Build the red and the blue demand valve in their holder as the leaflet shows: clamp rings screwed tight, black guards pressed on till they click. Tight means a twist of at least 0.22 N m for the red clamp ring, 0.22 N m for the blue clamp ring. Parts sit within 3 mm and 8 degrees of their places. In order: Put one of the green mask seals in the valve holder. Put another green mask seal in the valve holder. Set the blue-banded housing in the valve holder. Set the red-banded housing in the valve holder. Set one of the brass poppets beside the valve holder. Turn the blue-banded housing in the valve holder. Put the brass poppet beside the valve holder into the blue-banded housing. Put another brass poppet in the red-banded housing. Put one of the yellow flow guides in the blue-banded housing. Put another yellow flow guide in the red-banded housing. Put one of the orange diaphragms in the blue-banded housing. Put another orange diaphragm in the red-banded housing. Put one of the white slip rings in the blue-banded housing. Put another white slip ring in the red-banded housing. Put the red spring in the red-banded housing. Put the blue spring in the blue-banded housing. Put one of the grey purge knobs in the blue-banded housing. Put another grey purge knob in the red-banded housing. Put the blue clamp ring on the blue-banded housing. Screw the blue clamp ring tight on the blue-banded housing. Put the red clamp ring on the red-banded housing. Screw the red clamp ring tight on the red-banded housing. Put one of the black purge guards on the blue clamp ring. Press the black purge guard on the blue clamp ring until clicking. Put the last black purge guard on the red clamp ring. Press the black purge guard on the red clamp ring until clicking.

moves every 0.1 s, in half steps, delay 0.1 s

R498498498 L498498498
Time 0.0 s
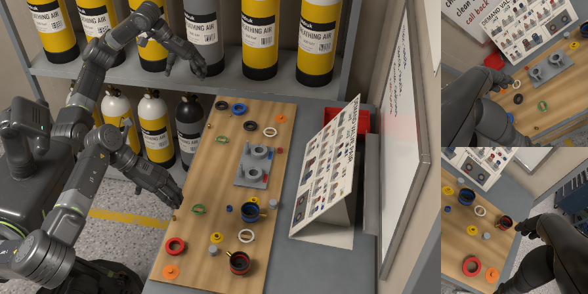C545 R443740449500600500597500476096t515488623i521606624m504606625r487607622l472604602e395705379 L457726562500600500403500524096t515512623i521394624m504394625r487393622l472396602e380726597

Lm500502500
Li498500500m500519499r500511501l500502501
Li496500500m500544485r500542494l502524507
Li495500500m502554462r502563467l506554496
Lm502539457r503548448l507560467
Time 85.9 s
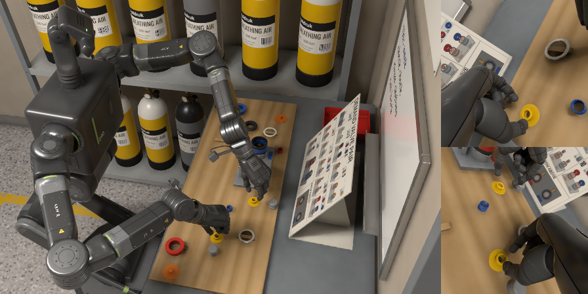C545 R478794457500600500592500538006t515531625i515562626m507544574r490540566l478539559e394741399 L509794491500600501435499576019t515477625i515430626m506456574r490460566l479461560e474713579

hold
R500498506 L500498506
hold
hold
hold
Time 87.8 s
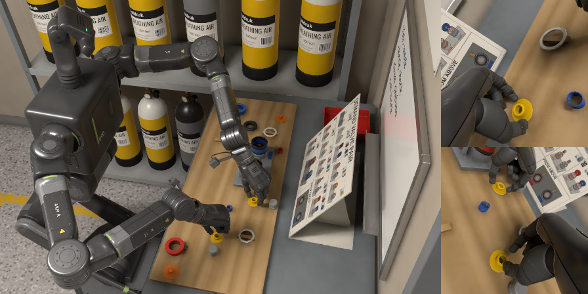C545 R479794457500600500592500538006t515531625i515562626m507544574r490540566l478539559e394741400 L509801491500600501435499576018t515476625i515430626m506456574r490460566l479461560e475718579

Lt500495500i500507500
Lt500498500i500502500
Li500504499m500500499r500500499l500500499
L500498502t500499499m500500498r500500498
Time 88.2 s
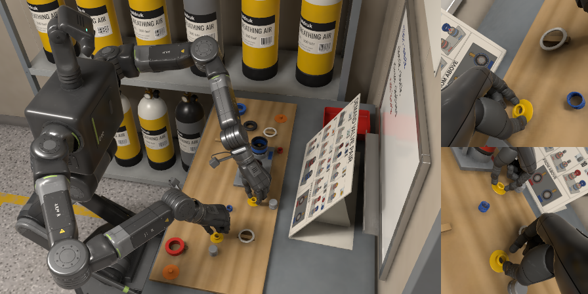C545 R478794457500600500592500538006t515531625i515562626m507544574r490540566l478539559e394741400 L509801491500600501435499576009t515471625i515437626m506456574r490460566l479461560e475718579

L500492502t501496499i501505499l500499498
L498480502m500500498
L498462504t500496499r500499499e498476504
L500446508e496466512
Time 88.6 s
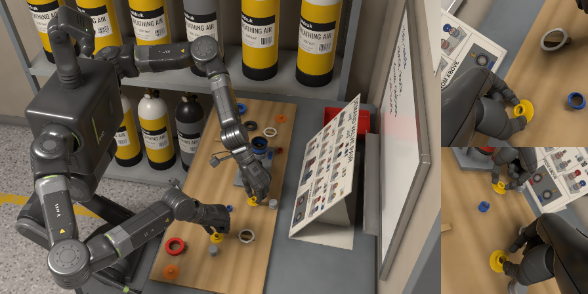C545 R479794457500600500592500538006t515531625i515562626m507544574r490540566l478539559e395741400 L509800491500600501435499576009t515471625i516439626m506456572r490460564l478460558e475718579

L501428522e493456530
L505418538e491450546
L507422560e488456562
L510434574e488468572
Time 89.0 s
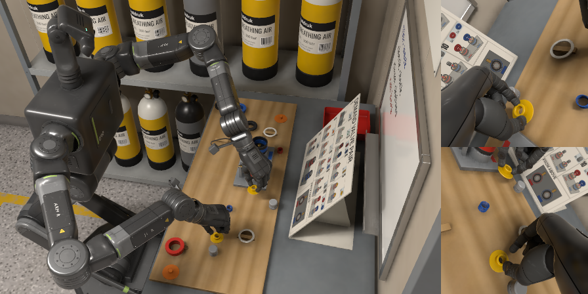C545 R479794457500600500592500538006t515531625i515562626m507544574r490540566l478539559e394741400 L510787495500600501435500576009t515471624i516439626m506456572r490459564l478460558e473709584

L512452588e486480582
L514464596e482486588
L514478600e480496588
L513488602e476500585
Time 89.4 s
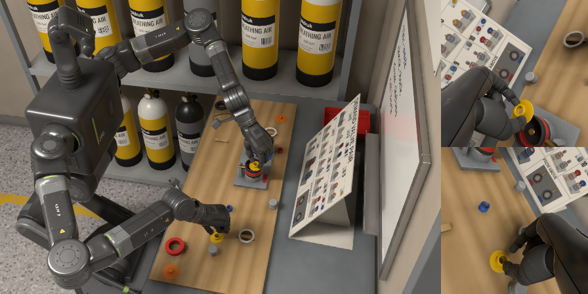C545 R479794458500600500592500538006t515531625i515562626m507544574r490540566l478539559e394741400 L512777511500600501435500576009t515471624i516439626m506456572r490459564l478460558e470704600

L513500602e474510583
L514506600e472514579
L512512588e476522565
L508516572t501496499e479518551
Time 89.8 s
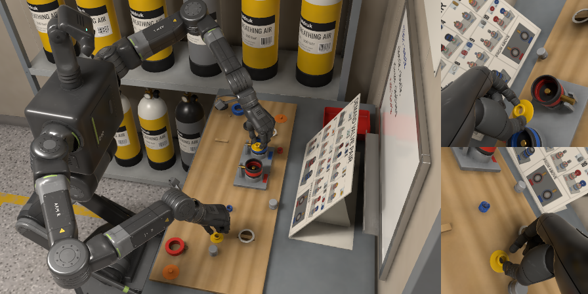C545 R479794458500600500592500538006t515531625i515562626m507544574r490540566l478539559e394741400 L515776532500600500435500576009t515471624i516439626m506456572r490459564l478460558e465705617

L505518550
L503516528
L502510512
hold
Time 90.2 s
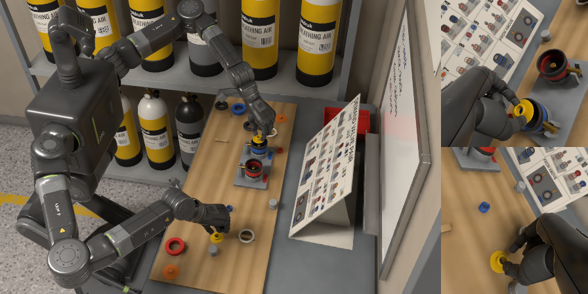C545 R479794458500600500592500538006t515531625i515562626m507544574r490540566l478539559e395741400 L517779543500600500435500576008t515471624i516439626m506456572r490459564l478460558e462709625

L498498502
hold
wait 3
L498496498
hold
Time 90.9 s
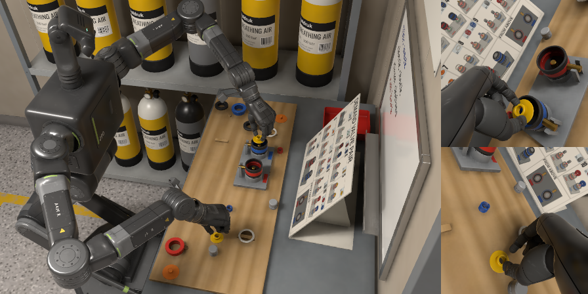C545 R479794458500600500592500538006t515531625i515562626m507544574r490540566l478539559e395741400 L517780543500600501435499576008t515471624i516439626m506456572r490459564l478460558e462709625

hold
hold
R498504502t500498500i500502500 L500502498
R498510502t500493500i500508500 L500504498
R498518502t500492500i500509500 L500508498
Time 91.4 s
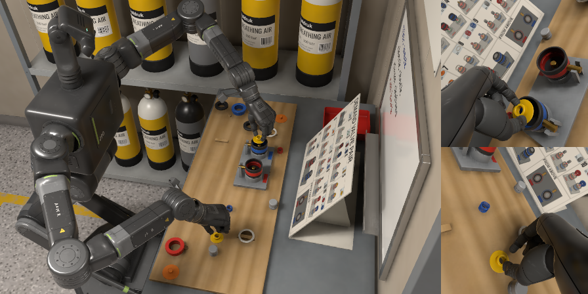C545 R479794458500600500592500538007t515531625i515562626m507544574r490540566l478539559e395741400 L517780543500600501435499576008t515471624i516439626m506456572r490459564l478460558e462709625

R500522500 L500510498
R498524500 L500514500
R498520500 L498512500
R498514502 L498510500
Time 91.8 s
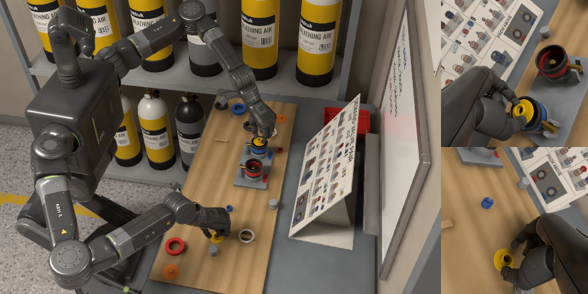C545 R479798458500600500592500538019t515523625i515571626m507544574r490540566l478539559e395743400 L517783542500600501435499576008t515471624i516439626m506456572r490459564l478460558e463710624

R498508502 L498508500
R498504502 L498506502
L498504502
hold
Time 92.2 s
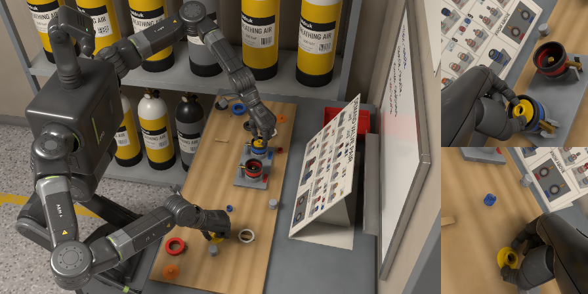C545 R479801458500600500592500538019t515523625i515571626m507544574r490540566l478539559e395744400 L517785542500600501435499576008t515471624i516439626m506456572r490459564l478460558e463711624

hold
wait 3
R498496498
hold
hold
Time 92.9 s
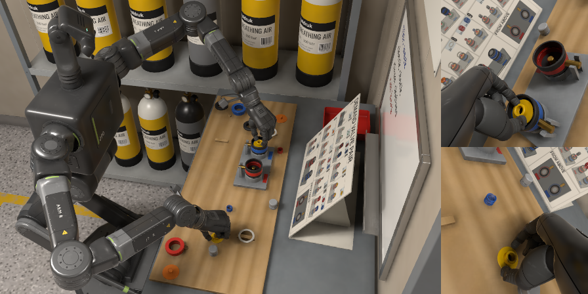C545 R478801458500600500592500538019t515523625i515571626m507544574r490540566l478539559e395744400 L517785542500600501435499576008t515471624i516439626m506456572r490459564l478460558e463711624

hold
Lt501498500i500502500
L498498500t499500500i500501500
Lt500501500i500499500
Lt500502500i500498500
